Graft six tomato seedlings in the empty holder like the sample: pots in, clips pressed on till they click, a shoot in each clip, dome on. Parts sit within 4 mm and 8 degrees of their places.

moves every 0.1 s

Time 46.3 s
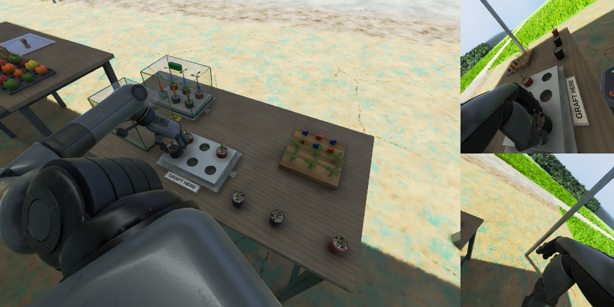C550 R637531243501600500578499562096t517487622i529606623m506607625r482607621e598532153 L449640373500600500400500499032t517479623i526430625m506430624r486457556e402580292 E552550

L500508500
L500502500
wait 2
Lt500495499i500503499m500503499
Lt499500500i500501500m500501500
Lt500501500i500499500m500499500
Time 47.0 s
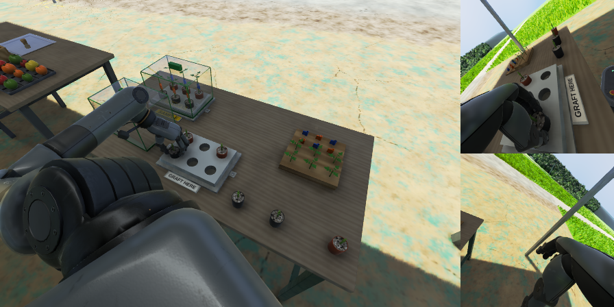C550 R637531243501600500578499562096t517487622i529606623m506607625r482607621e598532153 L449642373500600500400500499034t516480624i526430625m506430625r486457556e402581292 E552550

Lt500501500i500498500m500498500
Lt501501500i500497500m500497500
Lt500502500i500497500m500497500
Lt500508500i501491500m500491500r500502504
Lt500506500r500503506
Lr500502507
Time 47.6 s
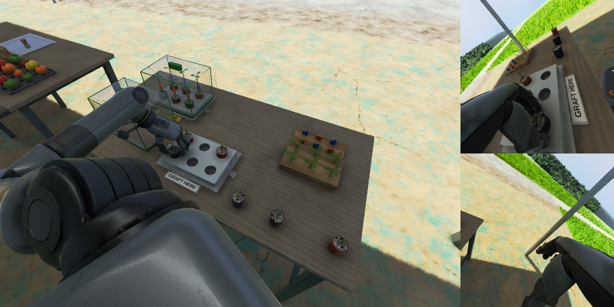C550 R637531243501600500578499562096t517487622i529606623m506607625r482607621e598532153 L449642373500600500400500499049t516486624i526421625m506421625r487459559e402581292 E552550

Lr500501506
Lr500500505
hold
hold
hold
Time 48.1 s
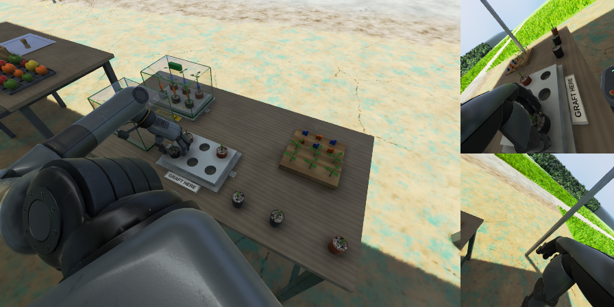C550 R637531243501600500578499562096t517487622i529606623m506607625r482607621e598532153 L449642373500600500400500499052t516487624i527419625m506419625r487460566e402581292 E552550

L500495500
L500487500
L502477498
L505468496
L515468489498503500500
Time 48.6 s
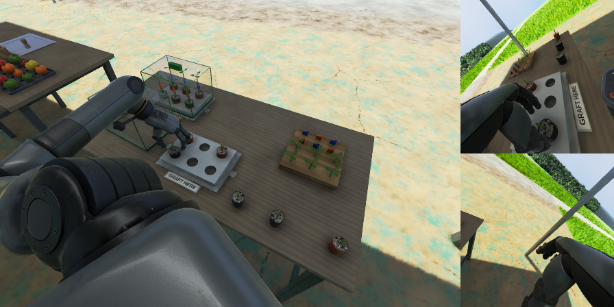C550 R637531243501600500578499562096t517487622i529606623m506607625r482607621e598532153 L451630371500600500400500499052t516487624i527419625m506419625r487460566e401579291 E552550

L529476480496506501500e496488503
L539485474495508501500
L542493471494509501500
L542497470493509501500
L542498469494508501500
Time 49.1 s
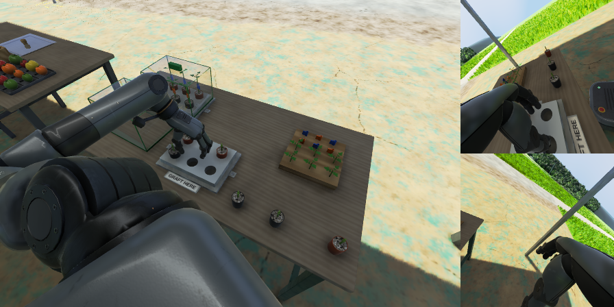C550 R637531243501600500578499562096t517487622i529606623m506607625r482607621e598532153 L472625356496599490401498515052t516487624i527419625m506419625r487460566e400575294 E552550

L543498469494508500500e504498515
L543499470494508500500e505497519
L543499470494508500500
L543499470494509501500
L541501471495509501500
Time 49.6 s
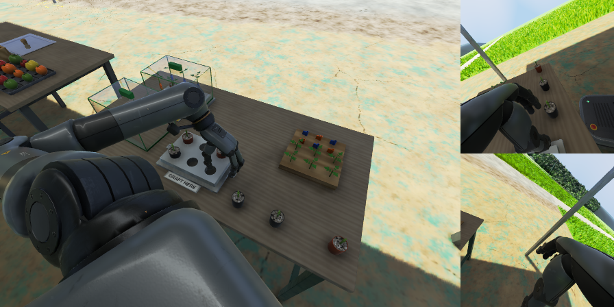C550 R637531243501600500578499562096t517487622i529606623m506607625r482607621e598532153 L495624339492598480405498531052t516487624i527419625m506419625r487460566e404574305 E552550

L537503474495508500500
L529505479496505500500
L519508486498503499500
L510507493499501499500
hold
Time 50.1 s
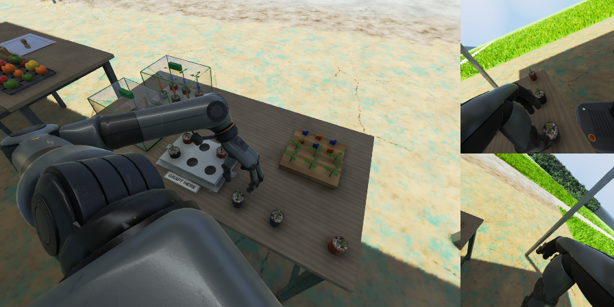C550 R637531243501600500578499562096t517487622i529606623m506607625r482607621e598532153 L506627331490597476407499538052t516487624i527419625m506419625r487460566e410575315 E552550

L501501500
hold
L500500500
L500503500
L500510499
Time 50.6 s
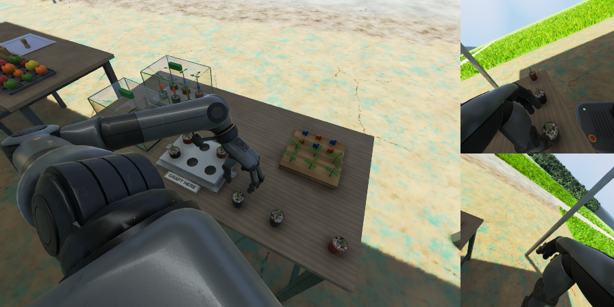C550 R637531243501600500578499562096t517487622i529606623m506607625r482607621e598532153 L506628331490597476407500537052t516487624i527419625m506419625r487460566e410576315 E552550

L500517499e501500501
L499522498
L499524497
L499524496
L498521496
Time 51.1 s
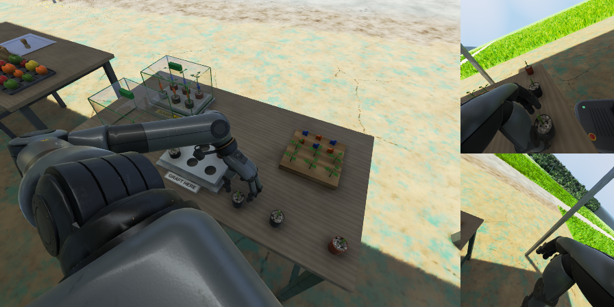C550 R637531243501600500578499562096t517487622i529606623m506607625r482607621e598532153 L506641329490597476407500537052t516487624i527419625m506419625r487460566e411578314 E552550

L498516496
L499510497
hold
L500501499
L500500500
hold
Lt500495500i500505500m500505500
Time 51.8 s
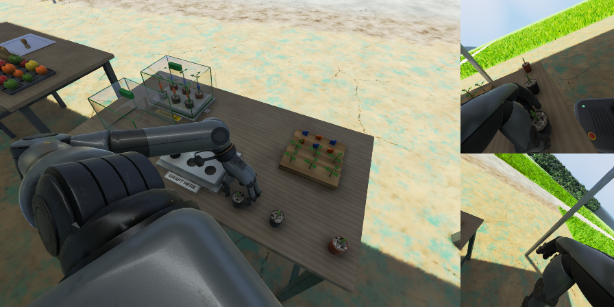C550 R637531243501600500578499562096t517487622i529606623m506607625r482607621e598532153 L505644328490597476407500537052t516487624i527419625m506419625r487460566e411579314 E552550

hold
Lt500495500m500505500
Lt500496500i500505500m500505500
Lt500496500i500505500m500505500
Lt500496500i500505500m500505500
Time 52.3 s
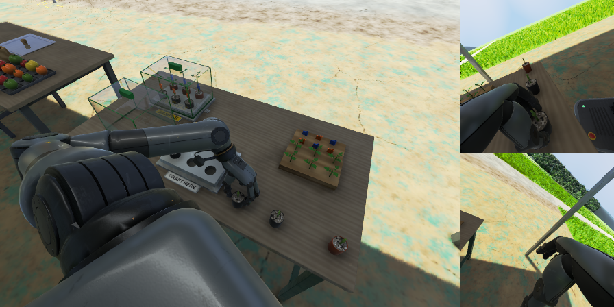C550 R637531243501600500578499562096t517487622i529606623m506607625r482607621e598532153 L505644328490597476407500537038t517481624i526427625m506426625r487460566e411579314 E552550

Lt500496500i500505500m500505500
Lt500501500i500501500m500505500
Lt500498500m500501500
Lt501493499i500502499m500501499r500500499
Lt501488498i500504499m500502498r500500497
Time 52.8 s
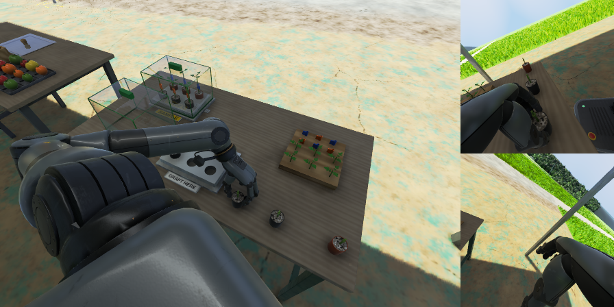C550 R637531243501600500578499562096t517487622i529606623m506607625r482607621e598532153 L505644328490597476407500537035t517480624i526429625m506430625r487460566e411579314 E552550

Lt501490498
L500496500i500505499m500505498r500500497
L500489500i500506499m500505499r500500497
L496482503
L489476510500498500500t500491498r500500497
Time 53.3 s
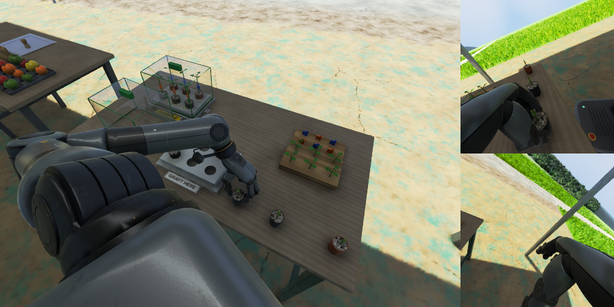C550 R637531243501600500578499562096t517487622i529606623m506607625r482607621e598532153 L505640329490597476407500537033t517479623i526429624m506430624r487459562e410577313 E552550

L481477517500494500500t500490498r500500497
L474483523500489500500t501489498m500505499
L469489527500486500500r500499497
L466492530499486501500
L464495532500486501500
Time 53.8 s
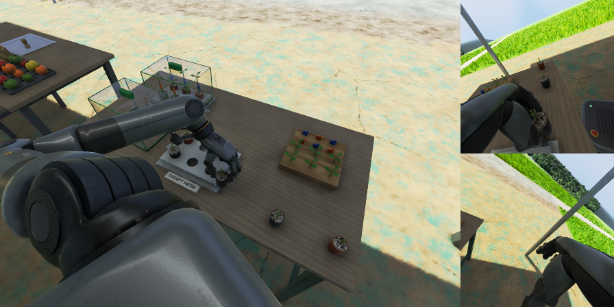C550 R637531243501600501578499562096t517487622i529606623m506607625r482607621e598532153 L493632340495597475402500521033t517479623i526429624m506430625r487459558e403575304 E552550

L464496533500487500500e493497486
L465497532500487500500r500499499
L465498531500486501500
L468499528500486501500
L473501524500489500500
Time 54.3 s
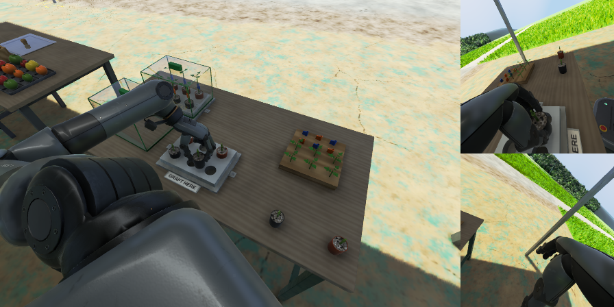C550 R637531243501600500578499562096t517487622i529606623m506607625r482607621e598532153 L472630358502597474400500492033t517479623i526429624m506430625r486458556e401575297 E552550

L480504518500493500500
L487507512
L493506507
hold
hold
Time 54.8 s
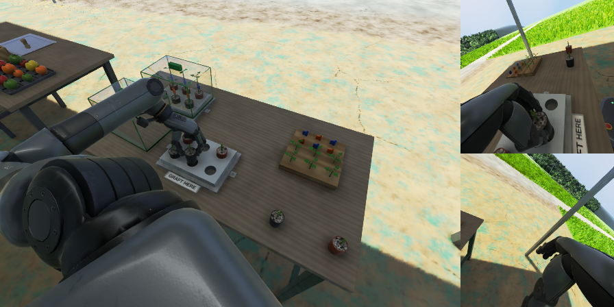C550 R637531243501600500578499562096t517487622i529606623m506607625r482607621e598532153 L466632364504596474401500486033t517479623i526429624m506430625r486458556e401576297 E552550

L500500499
hold
L500503500
L500508501
L500513501e501501501
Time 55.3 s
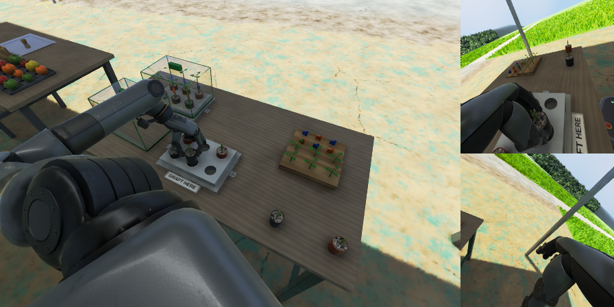C550 R637531243501600500578499562096t517487622i529606623m506607625r482607621e598532153 L466634364504597474401500486033t517479623i526429624m506430625r486458556e402576298 E552550

L500515500e501501501
L499515500
L500513500
L500509500
L500504500
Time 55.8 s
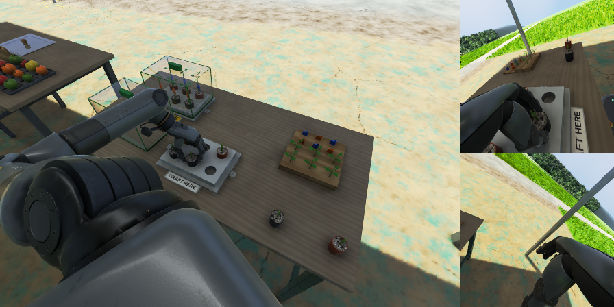C550 R637532243501600500578499562096t517487622i529606623m506607625r482607621e598532153 L466641365504596474401500486033t517479623i526429624m506430625r486458556e403578298 E552550

hold
hold
Lt500495499i500503499m500503499
Lt501500500i500501500m500501500
Lt500501500i500499500m500499500
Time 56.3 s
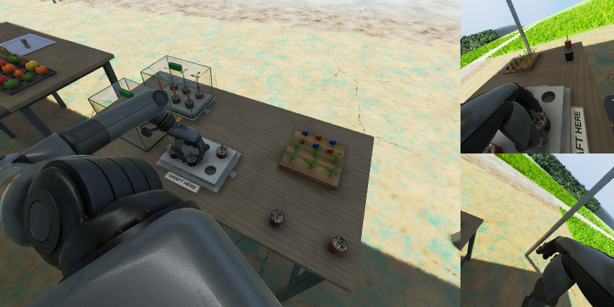C550 R637532243501600500578499562096t517487622i529606623m506607625r482607621e598532153 L466642364504597474401500486034t517480623i526429624m506430624r486458556e403578298 E552550

Lt500501500i500498500m500498500
Lt500502500i500497500m500497500
Lt500502500i500497500m500497500
Lt500507500i501492500m500491500r500501504
Lt500506500r500502506
Lr500502508
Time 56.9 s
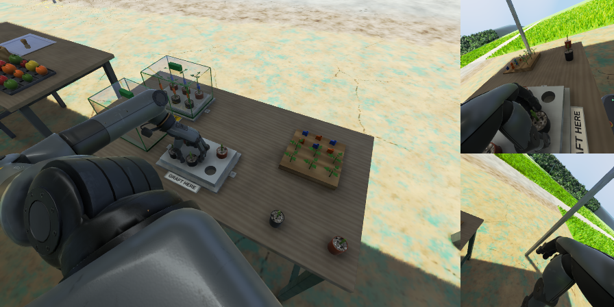C550 R637531243501600500578499562096t517487622i529606623m506607625r482607621e598532153 L466642364504597474401500486048t517486623i526421624m506421625r487459559e403578298 E552550

hold
Lr500500504
hold
Lr500500502
hold
L500495501
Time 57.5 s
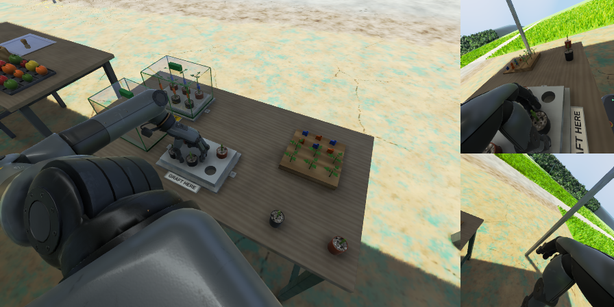C550 R637532243501600500578499562096t517487622i529606623m506607625r482607621e598532153 L466642364504597474401500486052t517488623i527420624m506419625r487460566e403578298 E552550

L500486502
L502476500
L506467498
L516468490500504500500
L530477479500509500500e498491505
